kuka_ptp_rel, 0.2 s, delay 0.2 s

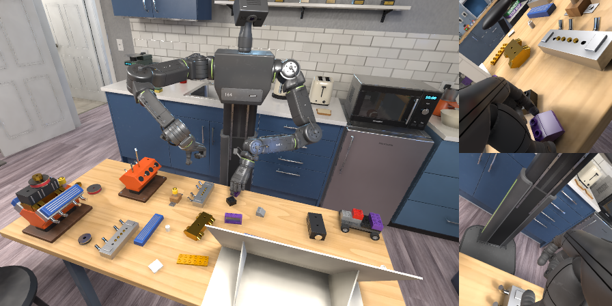R joints 90 43 -114 93 126 -77 -113, 418 -180 991, 0 0 -100, -87 50 0, 22, tips 13 15 90, 14 63 91, 5 37 62, -8 34 55, -18 33 50. L joints 31 25 -68 104 14 -64 42, 441 -2 871, 0 0 -100, -87 49 0, 24, tips 13 -14 104, 13 -64 106, 5 -37 62, -9 -34 56, -18 -33 50. Torso joints 839. Base. Camera 1199 -18 1508, -86 -2 -51, -5 100 4

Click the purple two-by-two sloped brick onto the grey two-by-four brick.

R: GRIP(22.0)
L: GRIP(18.1)
L: SET_thumb({thumb_x -0.1, thumb_y -5.6, thumb_z -0.1})
L: SET_index({index_x 0.0, index_y 5.2, index_z 0.0})
